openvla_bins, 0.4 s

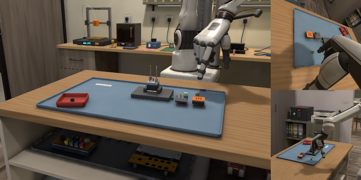R 307 -78 973, 9 92 38, -81 29 -52, 96, tips 22 -14 175, 21 146 177, 9 62 106, -14 57 94, -30 56 85. Base. Camera 312, 1 -95 -30

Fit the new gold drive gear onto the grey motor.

102 125 105 128 87 127 118 127 141 128 128 114 128 128 128 128 128 128 128 128 128 128 128 128 128
